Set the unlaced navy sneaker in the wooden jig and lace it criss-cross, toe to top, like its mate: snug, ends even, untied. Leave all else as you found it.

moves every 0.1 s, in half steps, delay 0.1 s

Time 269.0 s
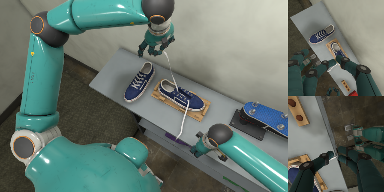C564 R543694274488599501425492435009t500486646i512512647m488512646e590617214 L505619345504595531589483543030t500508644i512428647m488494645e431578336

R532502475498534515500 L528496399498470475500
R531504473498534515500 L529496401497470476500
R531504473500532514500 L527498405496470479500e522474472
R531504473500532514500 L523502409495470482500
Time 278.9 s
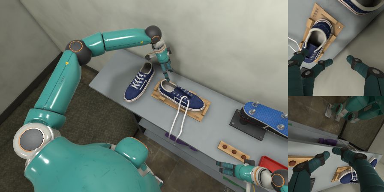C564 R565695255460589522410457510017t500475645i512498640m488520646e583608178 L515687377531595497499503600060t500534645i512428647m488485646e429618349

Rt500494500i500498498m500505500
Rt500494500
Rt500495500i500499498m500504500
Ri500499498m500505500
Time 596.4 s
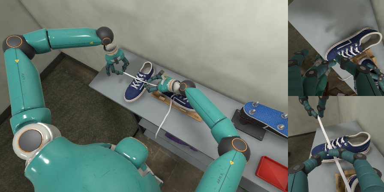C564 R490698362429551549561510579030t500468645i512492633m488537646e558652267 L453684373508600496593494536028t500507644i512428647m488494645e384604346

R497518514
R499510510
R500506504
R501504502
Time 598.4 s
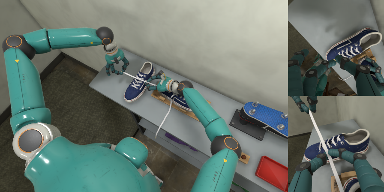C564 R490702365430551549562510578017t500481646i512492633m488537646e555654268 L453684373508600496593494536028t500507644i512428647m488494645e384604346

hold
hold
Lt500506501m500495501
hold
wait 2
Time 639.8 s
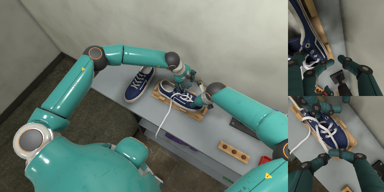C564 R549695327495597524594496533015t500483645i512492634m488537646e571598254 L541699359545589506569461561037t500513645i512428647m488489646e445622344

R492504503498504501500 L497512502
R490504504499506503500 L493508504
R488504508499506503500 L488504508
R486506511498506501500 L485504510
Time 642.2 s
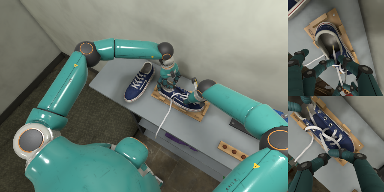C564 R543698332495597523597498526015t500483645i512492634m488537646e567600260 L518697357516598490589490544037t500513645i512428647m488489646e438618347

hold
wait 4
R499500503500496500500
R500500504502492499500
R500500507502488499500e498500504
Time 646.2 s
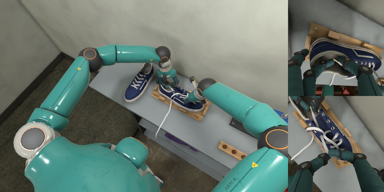C564 R543698334494597525593496537015t500483645i512492634m488537646e567601261 L515707360516598489595482475037t500513646i512428647m488489647e438627347

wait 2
Lt500501501m500499501
L501498502
hold
Lt500501500
Lt500501499
hold
Lt500497499m500506498
Lt500492498
Lt500494500
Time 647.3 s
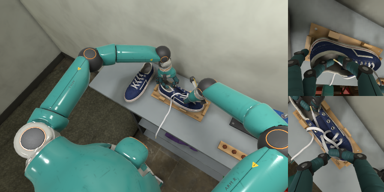C564 R543698334494597525593496537015t500483645i512492634m488537646e567601261 L515707361516598489595481475033t500510645i512428647m488492646e438627347

Lt500496500
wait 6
Rt500495500
hold
hold
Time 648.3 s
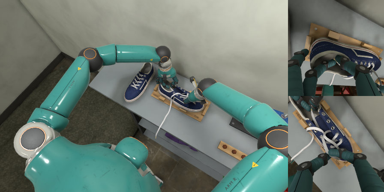C564 R543698334494597525593496537016t500481645i512492633m488537646e567601261 L515707361516598489595482475029t500507645i512428647m488493646e438627347

Rt500495500
Rt500494500
Rt500494500
Rt500494500
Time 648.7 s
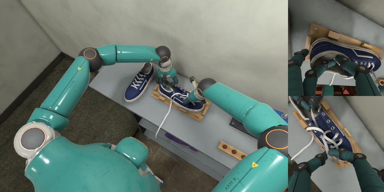C564 R543698334494597525593496537023t500475645i512492633m488537646e567601261 L515707361516598489595482475029t500507645i512428647m488493646e438627347

Rt500494500
hold
hold
hold
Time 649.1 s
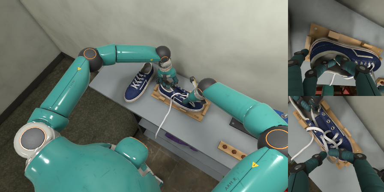C564 R543698334494597525593496537029t500469646i512492633m488537646e567601261 L515707361516598489595482475029t500507645i512428647m488493646e438627347

hold
hold
hold
hold
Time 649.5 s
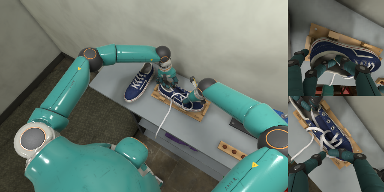C564 R543698334494597525593496537030t500468646i512492633m488537646e567601261 L515707361516598489595482475029t500507645i512428647m488493646e438627347

R499496498
R495492496
R494486494
R496480490500498504500
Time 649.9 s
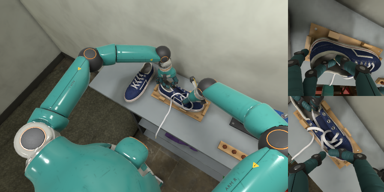C564 R542697333494597525593496537030t500468646i512492633m488537646e567600260 L515707361516598489595482475029t500507645i512428647m488493646e438627347

R506476491502496511500 L498498501
R516478492504496517500 L496496500
R526480496504494526500 L492494503
R533480496503492531500 L489492505
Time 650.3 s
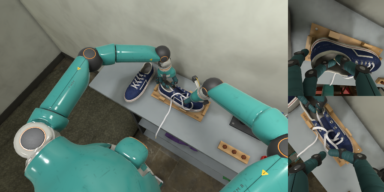C564 R543693332487596526592502539030t500468646i512492633m488537646e571600255 L515706361516598489595482475029t500507645i512428647m488493646e437626347

R536482496503492531500 L489488505
R532482498506494527500 L489484505
R525486498504496521500 L490480506
R516490499502496515500 L490478506
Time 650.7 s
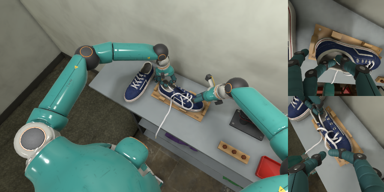C564 R551688331464589528587522544030t500468646i512492633m488537646e580611245 L512703362516598489595481475029t500507645i512428647m488493646e434624348

R507496500 L488476508
L488474508
R500500500501500502500 L492478505
L495486503
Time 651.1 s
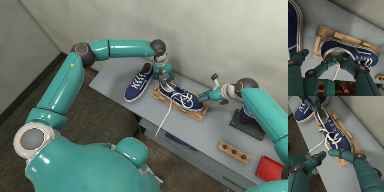C564 R552687331459587528585525546030t500468646i512492633m488537646e581613244 L510698363516598489595481475029t500507645i512428647m488493646e431621349

R500500500500500500500 L497494502
hold
hold
hold
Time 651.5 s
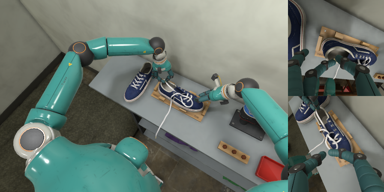C564 R552687331459587528585526546030t500468646i512492633m488537646e581613244 L509697364516598489595481475029t500507645i512428647m488493646e431620349

hold
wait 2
L495492503
L488480510502498503500
L480462520504496507500
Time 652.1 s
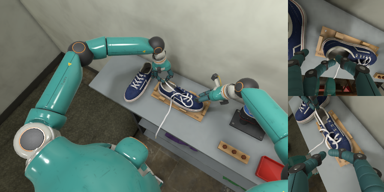C564 R552687331459587528585526546030t500468646i512492633m488537646e581613244 L508695364516598489595482475029t500507645i512428647m488493646e430620349

L472448527508496512500
L471438533510496515500
L470436535512494519500
L467434538516492521500
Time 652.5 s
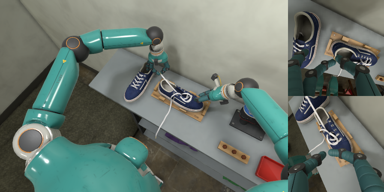C564 R552687331459587528585526546030t500468646i512492633m488537646e581613244 L502682372505600497597494478029t500507645i512428647m488493646e429611349

L467434538517492523500
L469434537516492521500
L470438535513492520500
L473446532511494517500
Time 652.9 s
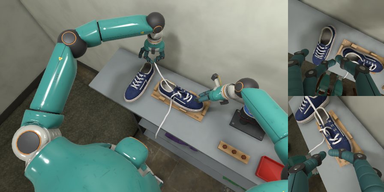C564 R552687331459587528585526546030t500468646i512492633m488537646e581613244 L494668380490599508598511485029t500507645i512428647m488493646e432602346

L477456527508496512500
L481468522504498507500
L483478518
L486484516503500501500
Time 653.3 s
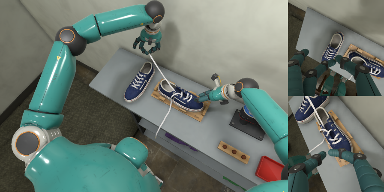C564 R552687331459587528585526546030t500468646i512492633m488537646e581613244 L489661385484598511598517487029t500507645i512428647m488493646e432599345

L489486512
L491490508
L494494506
hold
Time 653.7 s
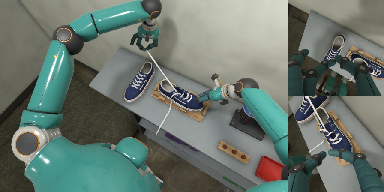C564 R552687331459587528585526546030t500468646i512492633m488537646e581613244 L488658387484598512598517487029t500507645i512428647m488493646e431598345

hold
L500500500
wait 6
L498498501
L496496505
L493492507
L493490507
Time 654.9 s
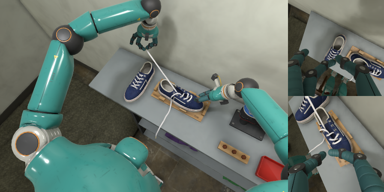C564 R552687331459587528585526546030t500468646i512492633m488537646e581613244 L487658388484598512598517487029t500507645i512428647m488493646e430598346

L493492507
L496494505
L498496504
hold
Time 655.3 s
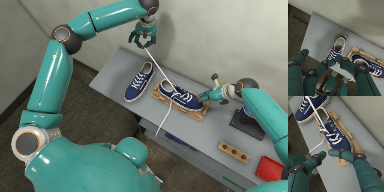C564 R552687331459587528585526546030t500468646i512492633m488537646e581613244 L486656389484598512598517487029t500507645i512428647m488493646e430597345

hold
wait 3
R493504493501494497500
R484506486502488492500
R472508478502480489500e497482499
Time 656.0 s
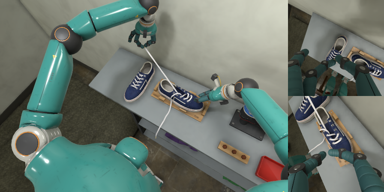C564 R551688330459587527584524549030t500468646i512492633m488537646e581612244 L486656389484598512598517487029t500507645i512428647m488493646e430598345

R463512471505472485500
R457514466505468482500
R456514464504468481500
R457512466504468481500
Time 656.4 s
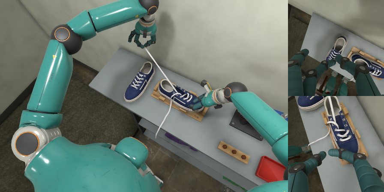C564 R543690324465591522574513566030t500468646i512492633m488537646e580608244 L486656389484598512598517487029t500507645i512428647m488493646e430597345

R456514464503468482500
R456514464504468483500
R456516464505468482500e485478514
R452518469504470483500
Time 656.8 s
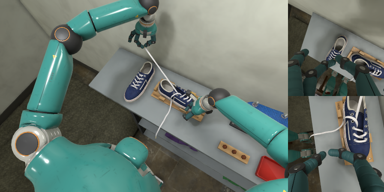C564 R534693316473595518558501582030t500468646i512492633m488537646e578604246 L486656389484598512598517487029t500507645i512428647m488493646e430598345

R447522479503474486500 L500500500
R436536496502484492500
R425544512501492494500
R417552522e448524575
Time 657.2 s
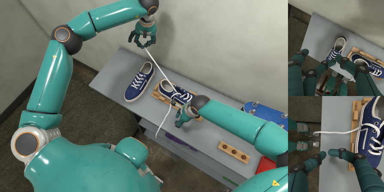C564 R521700313479596516544495590030t500468646i512492633m488537646e571605257 L486656389484598512598518487029t500507645i512428647m488493646e430598345

R417554527e445530573
R431554525e449536561 Le503494498
R446552520
R469550510
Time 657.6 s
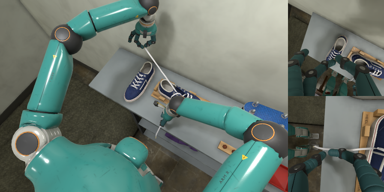C564 R505711319479597516543495590030t500468646i512492633m488537646e560612270 L485656389484598512598517487029t500507645i512428647m488493646e430597345

R488548503
R500540500
R503530498
R507520493
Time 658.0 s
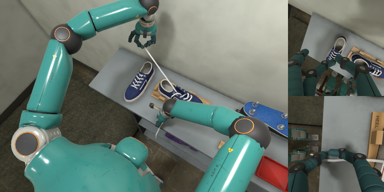C564 R502721319479597516543495590030t500468646i512492633m488537646e559619272 L486656389484598512598517487029t500507645i512428647m488493646e430597345

R515510490
R522504486
R527504483t500499500e517492486
R529504482
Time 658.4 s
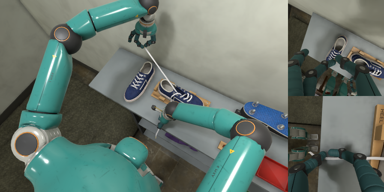C564 R506722317479596516543494590029t500469645i512492633m488537646e561619270 L486656389484598512598517487029t500507645i512428647m488493646e430597345

R529504482t500498500
R530504481t500497501
R530504481
R530504481t500497502
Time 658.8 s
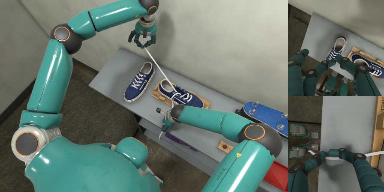C564 R511722314479596516543494590030t500468645i512492633m488537646e565618267 L486656389484598512598517487029t500507645i512428647m488493646e430597345

R529502482
R522500486t500499501
R517494489t500501500
R510480494t500503499
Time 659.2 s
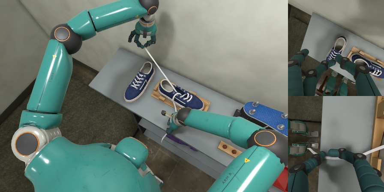C564 R516722310479596516543495590032t500466647i512492633m488537646e569617262 L486656389484598512598517487029t500507645i512428647m488493646e430597345

R506464498e504468488
R507450496t500501499e506458484
R510444494e511458476
R511456491t500499500e512470478
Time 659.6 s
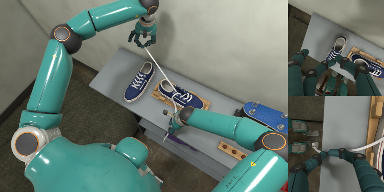C564 R518714309479596516543494590029t500469646i512492633m488537646e571609259 L486656389484598512598517487029t500507645i512428647m488493646e430597345

R510468496e508478483
R503486498e505490492
Re501496497
hold
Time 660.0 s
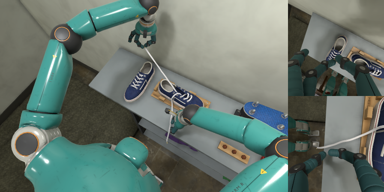C564 R520708308479596516543494590030t500468646i512492633m488537646e572606256 L486656389484598512598517487029t500507645i512428647m488493646e430597345

R500500500
hold
hold
hold
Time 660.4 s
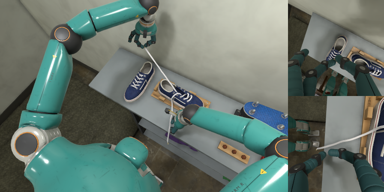C564 R520708308479596516543494590030t500468646i512492633m488537646e572606256 L486656389484598512598517487029t500507645i512428647m488493646e430597345

L500500500
hold
hold
hold
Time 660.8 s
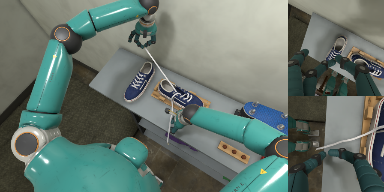C564 R520708308479597516543494590030t500468646i512492633m488537646e572606256 L486656389484598512598517487029t500507645i512428647m488493646e430597345

hold
hold
hold
hold
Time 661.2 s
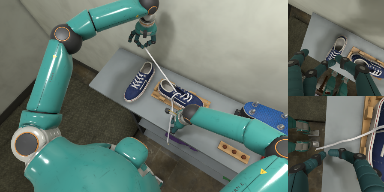C564 R520708308479597516543494590030t500468646i512492633m488537646e572606256 L486656389484598512598517487029t500507645i512428647m488493646e430597345

R510494494
R524488485
R541480471500498500500
R552476462502494499500 L501498497
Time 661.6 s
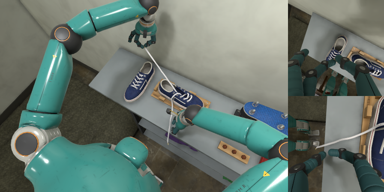C564 R523706306479596516543494590030t500468646i512492633m488537646e575604251 L486656389484598512598517487029t500507645i512428647m488493646e430597345

R552476459504488500500 L504494491502496499500
R547480458506482498500e527482435 L510490482504492495500
R537486462510474496500e523486443 L517482468507486493500
R528492466512468497500e519494448 L524472452510480489500
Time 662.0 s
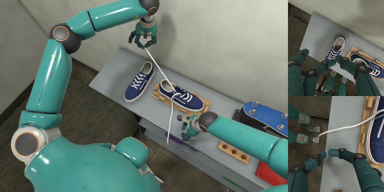C564 R534701297479596518533490594030t500468646i512492633m488537646e582601237 L487654386486598513598515492029t500507645i512428647m488493646e429594345

R525498468512466497500 L529466441513474487500
R526496469514464496500 L534460434515472483500
R525498468511464495500 L535464432515472483500
R525496468511464495500 L535462432514472484500
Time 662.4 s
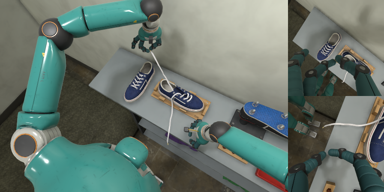C564 R539700290476595521507480598030t500468646i512492633m488537646e585601226 L494647373493597522599504511029t500507645i512428647m488493646e426586342

R523496469512464497500 L534466431511470484500
R523496469514466496500 L532472427510470482500
R525496468513466494500 L529480427506472480500
R525496468511464495500 L525486425503472479500
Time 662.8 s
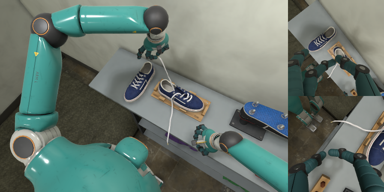C564 R543700284474594524484472595030t500468646i512492633m488537646e587602217 L501641360499596529595492530029t500507645i512428647m488493646e427581339

R523496469512464497500 L523494424499472477500
R523496469514464496500 L523496424498472478500e505476482
R523496469514464496500 L523496424498472478500
R525496468512464497500 L524498423497472476500
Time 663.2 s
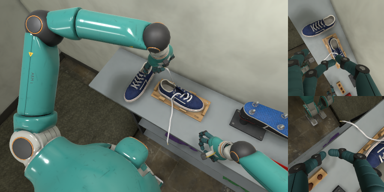C564 R549699276471592525456463582030t500468646i512492633m488537646e587603203 L507638342510595531582475551029t500507645i512428647m488493646e428575334

R525496468511464495500 L522502427496472479500
R524496471513464494500 L516504433494470483500
R524496471514464496500 L507508441490470488500
R526496469512464497500 L503516448487470491500
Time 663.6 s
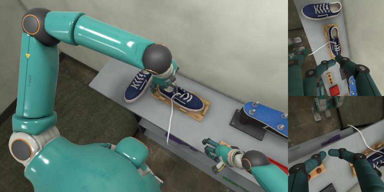C564 R554698270467591525438459567030t500468646i512492633m488537646e587604195 L511638328517593531567466565029t500507645i512428647m488493646e431572332

R525496468511464495500 L496520457483468496500
R523496469514464496500 L491522460481468500500
R523496469514466496500 L491524463481468500500
R524496471514466496500 L491524463481470500500
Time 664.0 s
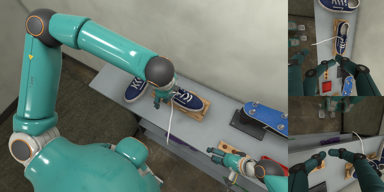C564 R559697262463589525420456540030t500468646i512492633m488537646e584604185 L511643317513596523546474585029t500507645i512428647m488493646e435572330

R522496472511466495500 L492522465483472499500
R520496475510470496500 L493520471486476500500
R514498481508478497500 L494514480488482500500
R509500487504486500500 L497510488491488501500
